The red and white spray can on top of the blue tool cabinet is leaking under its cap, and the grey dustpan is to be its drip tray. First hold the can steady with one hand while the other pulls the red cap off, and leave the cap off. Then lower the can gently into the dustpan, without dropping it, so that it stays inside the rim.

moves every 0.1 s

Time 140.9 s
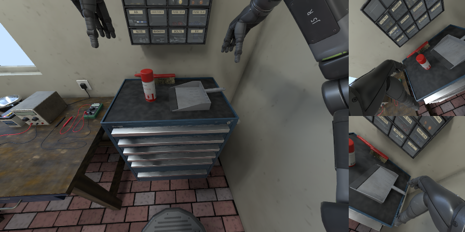C543 R548531368500600500495500600096t515488623i521606624m504606625r487607622l472604602e594532301 L447515347500600500505500400096t515512623i521394624m504394625r487393622l472396602e395507280

R500500499 L500500499
R496502501500500502500 L499501502501499499500
R491506504500501506500 L497503506501498497500
R483511509500501510500 L494507511502496494500
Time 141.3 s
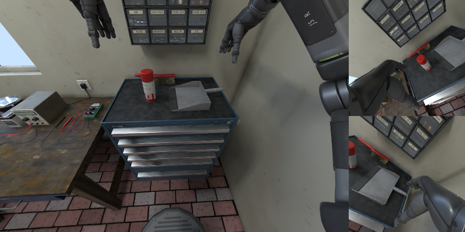C543 R546532369495600500496500600096t515488623i521606624m504606625r487607622l472604602e593532302 L446516349503600501507501400096t515512623i521394624m504394625r487393622l472396602e394507280

R476515512501502514500 L492509516503495491500
R471518515501502517500 L492510521504493489500
R469519516501502519500 L491512524504492488500
R468520516500502520500 L492513524504492487500
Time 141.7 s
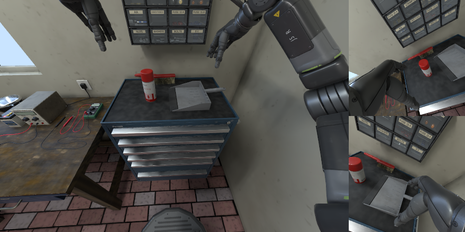C543 R534539375473596501499498600096t515488623i521606624m504606625r487607622l472604602e592539304 L444520357517598506516504401096t515512623i521394624m504394625r487393622l472396602e391512282

R468521516500502520500 L492515524504492487500
R467521515501502520500 L493516524504492487500
R468521515501502519500 L494516524505491487500e492514502
R468522514501503520500 L495517524505491487500e492514501
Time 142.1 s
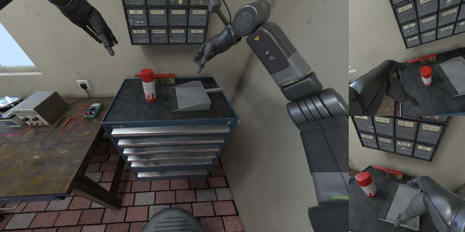C543 R521546381452587502501498600096t515488623i521606624m504606625r487607622l472604602e589549307 L442525366531594513526505404096t515512623i521394624m504394625r487393622l472396602e388519283

R468522514501503520500 L497518522505492487500
R467523513501502520500 L498520522504492487500
R466522513501502519500 L500520521504492487500
R467524512501502519500 L502521520504491487500
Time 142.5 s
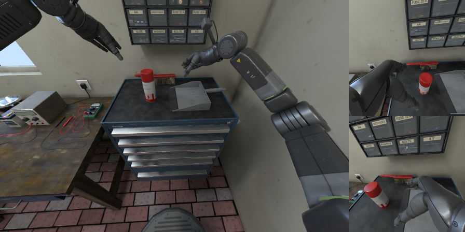C543 R506555388428570505505498600096t515488623i521606624m504606625r487607622l472604602e586560308 L442533377547585524539504408096t515512623i521394624m504394625r487393622l472396602e386525284

R467523512501503519500 L504522518505492488500
R467524511500503520500 L505523517505492488500
R466524510500502520500 L507523516504492487500
R466524508501502518500 L509523514504492488500
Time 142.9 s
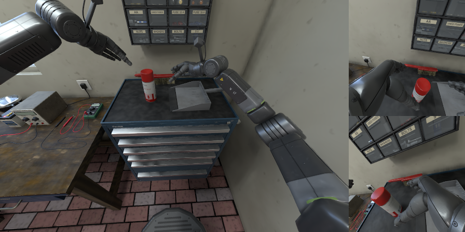C543 R492564392413548508509500600096t515488623i521606624m504606625r487607622l472604602e579572309 L444541385557575534550501413096t515512623i521394624m504394625r487393622l472396602e385532286

R467523507501502515500 L510522511503494491500e501511505
R471520505501502510500 L510519508502496494500e502507504
R477516503500501505500 L509515506
R486510501 L507510504
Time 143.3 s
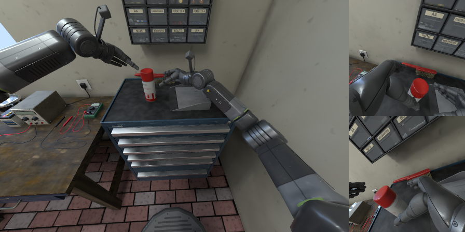C544 R481570394408538510510500599096t515488623i521606624m504606625r487607622l472604602e572580309 L448548388561570538554500416096t515512623i521394624m504394625r487393622l472396602e385535288

R494504500 L503504501
hold
R500500499
hold
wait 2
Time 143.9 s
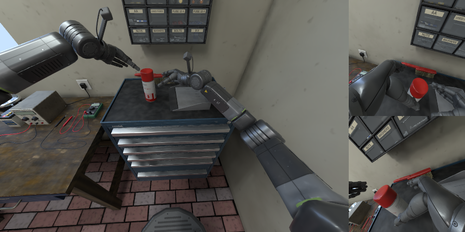C544 R480570395408538510511500599096t515488623i521606624m504606625r487607622l472604602e570580309 L449549388561570538554500416096t515512623i521394624m504394625r487393622l472396602e386535288

R501500498 L501500498
hold
R501500498
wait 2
R493503499t500503501i500497501m500497500r500497500l500498501 L505505501t500497501i500503501m500503500r500503500l500502501
R485506500t500505501i500495501m500495500r500495500l500497502 L510511504t500496501i500505501m500505500r500505500l500503502
R476510500m500495500r500495500 L516518508t500495501m500505500r500505500
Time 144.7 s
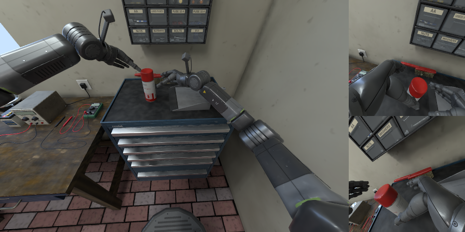C544 R478571395408538510510500599096t515491624i521603625m504604625r488604622l472603603e568581309 L450550389561570538554500416096t515510624i521397625m504396625r488396622l472397603e387536289

R472511502t500505500i500494500m500495500r500495500 L518521511t500495501i500506500m500505500r500505500
R470512501t500506500i500495500m500495500r500495500l500497502 L520523511t500494500i500505500m500505500r500505500l500503502
R472511502t500506500i500495500m500495500r500495500l500496502 L519522510i500505500m500505500r500505500l500504502
R476510501t500506500i500495500m500495500r500495500e476504500 L516518508t500496500i500505500m500505500r500505500
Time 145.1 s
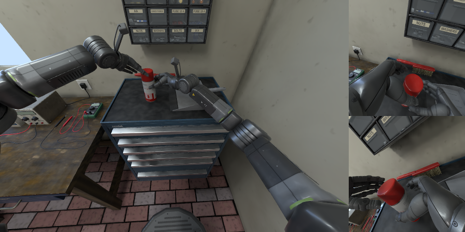C544 R466576396408538509510500599083t515498624i521596625m504597625r488597622l472599605e559581310 L457559394561570538554499416084t515502624i521404625m504403625r488403622l472401605e392539294

R482507501t500506500i500495500m500495500r500495500e481503499 L512513506t500496500i500505500m500505500r500505500l500502501
R490505499t500506500i500495500m500495500r500495500l501498501 L507507503t500495500i500505500m500505500r500505500l500502501
Rt500506500i500495500m500495500r500495500 Lt500495500i500505500m500505500r500505500
R500500499t500506500i500495500m500495500r500495500l500498501 Lt500495500i500505500m500505500r500505500l501503501
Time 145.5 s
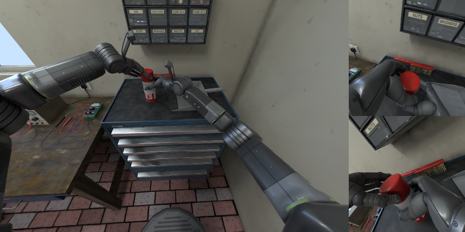C544 R462578396408538510510500599070t515505624i521589625m504591625r488591622l472597606e554583310 L460563396561570538554500416073t515497624i521411625m504409625r488409622l472404606e394541296

Rt500505500i500495500m500495500r500495500l500496502 Lt500495500i500505500m500505500r500505500l501504502
Rt500505500i500495500m500495500r500495500 Lt500496500i500505500m500505500r500505500
Rt500499500i500495500m500495500r500495500l500496502 Lt500496500i500505500m500505500r500505500l500504502
Rt500499500i501500500m500495500r500495500l500497501 Lt500496500i501500500m500505500r500505500l500508501
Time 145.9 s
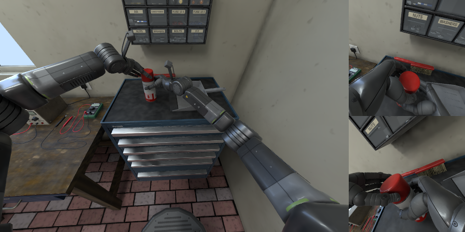C544 R461578396408538510511500599062t515508624i521584625m504586625r488585622l472592608e554582310 L460563396561570538554500416063t515493624i521416625m504415625r488415621l473408608e394541296

Rt501521498i500491499r500495500l500492501 Lt500499500i500501500m499500500r500505500l500509501
Rt503544490i499480497m500492498r500497500l500492500 Lt501478498i500511499m500504499l500508500
Rt505558479i499471494m500487497r500493499 Lt503457490i499523497m500511498
R501500499t505555480i499471494m500486497 Lt505445481i499531494m501516497l500501500
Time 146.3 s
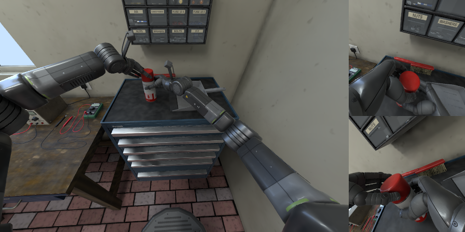C544 R461578396408538510510500599058t515511624i521583625m504585625r487584622l473582610e554582311 L460563396561570538554500416059t516489624i521416625m504415625r488419622l473419609e394541296

Rt506556479i499468493m500482497l500498499 Li499532493m501517496r500508499
Rt505555479i499467493r501491499 Lt505446480i499535492m501520496l500503500
hold
Rm501482496 Lt504446479r501508499
R501502499 L500499499
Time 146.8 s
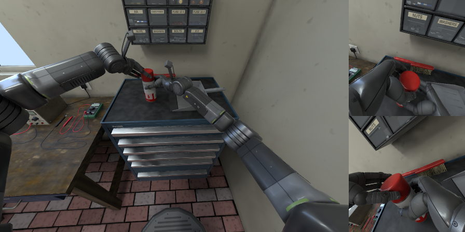C543 R461578396408538510510500599058t515512624i521584625m504585625r487584621l473580609e554582311 L460563396561570538554499416058t516488625i521416625m504416625r488422621l473421609e394541296

R501504499 L500497499
R501506499 L501494499
R501507500 L501490499
R501508500 L500485499
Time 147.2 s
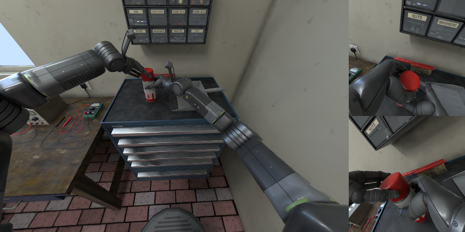C543 R462578396408537510510499599058t517511624i521584625m504585625r488584621l473580609e554583310 L461560396561570538554500416058t516488625i521416625m504415625r488421621l473421609e395541296

R501508499 L500481499
L500486499e502491500
R500507500 L501485500e503488499
R500505500 L501485500e503491500
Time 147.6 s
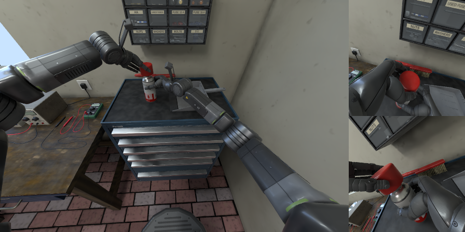C543 R461579396408537510510499599058t517511624i521584625m504585625r488584621l473580609e554583311 L460555396561570539554500416058t516488625i521416625m504415625r488421621l473421609e395537296

R500502499t502555478 L501488500e502493499
R501501499 L500492499e501497500
hold
hold
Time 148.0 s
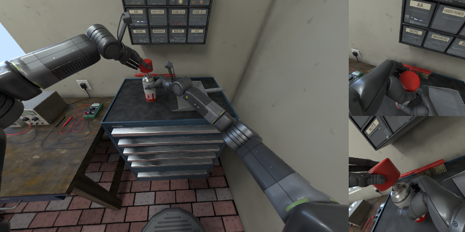C543 R461578396408538510510499599057t516512624i521584625m504585625r488584621l473580609e554583310 L460551396561570538554500416058t516488625i521416625m504415625r488421621l473421609e396535296

hold
L492500493
L481500485
R500502499 L468500476
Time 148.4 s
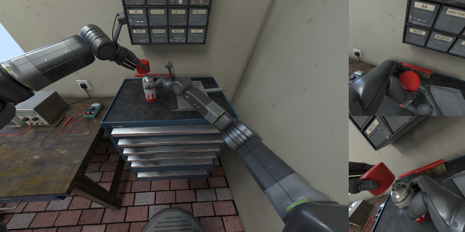C543 R461578396408537510510500599057t516512624i521584625m504585625r488584621l473580609e554583310 L456551392560570539554500416058t516488625i521416625m504415625r488421621l473422609e393536294

R500500499 L461502470
R501492499 L459513468e462509466
R503481499 L461525470e464513465
R511466499500502501500 L473541478500500500500e474518474
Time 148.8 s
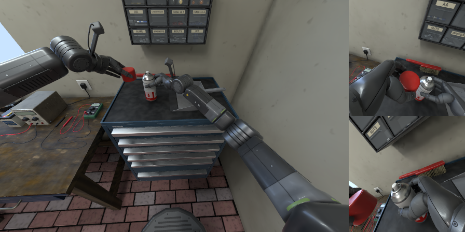C543 R462574396408538510511500599057t515512624i520584625m504585625r487584621l473580609e555581311 L440558381560570539554500416058t516488625i521416625m504416625r488421621l473422609e378540282

R521460500500504501500 L485551486e483523483
R536466501500507500500 L495556493e491523492
R547477501501508500500 L499552497e496520497
R554491501500508500500 L501542499
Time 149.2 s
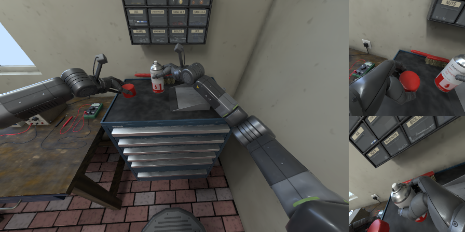C543 R476563397409538519520500598057t515512624i520584625m504585625r487584621l473580609e563578311 L438578379560570539554500416058t516488625i521416625m504416625r488421621l473422609e374548277

R555497501500508500500 L501530499
R556499502500509500500 L500516499
R555499501501509500500 L500506499
R555500501500508500500
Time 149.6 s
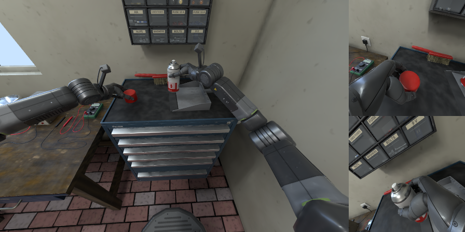C543 R498563399412538529532500595057t515512624i520584625m504585625r487584621l473580609e577580307 L437584379560570539554500416058t516488625i521416625m504416625r488421621l473422609e373552277

R554499501500508500500t503555479i500467493 L501500499
R551499502500508500500
R547500501500507500500
R538499501500506500500
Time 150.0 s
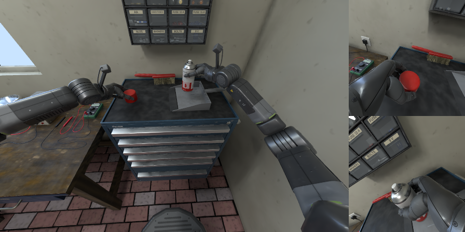C543 R517563400416538538541500591058t513512624i521584625m504585625r487585621l473580609e588581302 L437584379560570539554500416058t516488625i521416625m504416625r488421621l473422609e373552277

R528499500500504500500e512503492
R514500499e504504496
R505500499500501500500e501502498
R500499499
